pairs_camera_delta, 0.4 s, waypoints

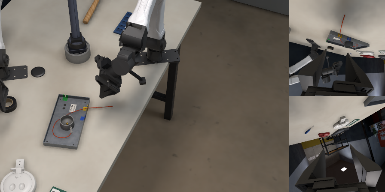R -494 49 1562, 24 94 -26, 97 -23 5, 75. L -146 -23 1679, -76 47 45, 10 76 -64, 60. Camera 1358, 3 -65 -76

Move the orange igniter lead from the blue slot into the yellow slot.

done
